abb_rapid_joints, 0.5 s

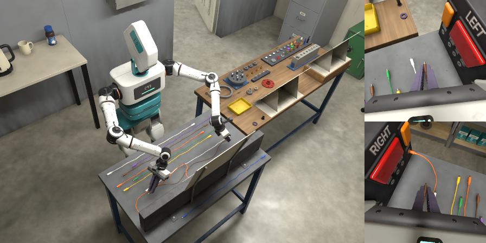R joints 88 25 -106 68 -111 89 -55, 593 -303 63, 11 -49 -87, -98 -21 -1, 10. L joints 90 33 -108 73 -111 84 -57, 592 344 62, 15 45 -88, 97 -22 5, 10. Torso joints 382. Base. Camera 1400 -822 1716, -50 45 -74, 63 77 4
T_ROB_R: MoveAbsJ [88.0,25.4,-106.2,68.4,-111.1,89.4,-55.3], vmax, fine, tool0;
T_ROB_R: g_MoveTo 10.2;
T_ROB_L: MoveAbsJ [89.8,32.9,-108.3,73.1,-110.9,84.3,-57.1], vmax, fine, tool0;
T_ROB_L: g_MoveTo 10.3;
Set_torso [381.5];
Set_base [0.0,0.0,0.0];

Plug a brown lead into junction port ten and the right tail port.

T_ROB_R: MoveAbsJ [92.8,35.0,-107.3,84.4,-115.0,84.4,-68.0], vmax, fine, tool0;
T_ROB_R: g_MoveTo 0.0;
T_ROB_L: MoveAbsJ [92.9,32.0,-106.4,88.5,-114.3,81.3,-59.2], vmax, fine, tool0;
T_ROB_L: g_MoveTo 0.0;
Set_base [0.2,0.0,0.0];
